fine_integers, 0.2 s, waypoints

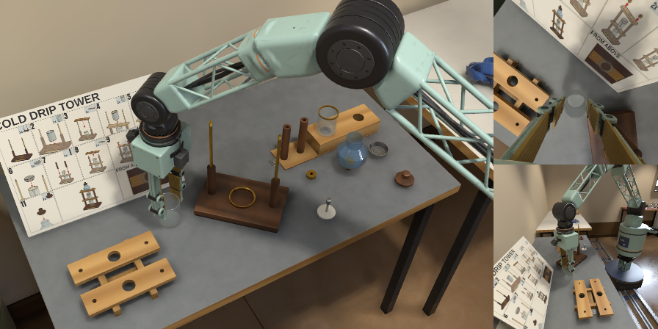R 957 163 72, 0 0 -100, 5 -100 0, 56. Base. Camera 300 893 1275, 35 -58 -74, -84 -54 3
95670,16292,7167,-31403,-808,28,5622,0,0,0

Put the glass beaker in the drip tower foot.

95286,16243,8977,-31399,-943,20,4658,1,-2,-1
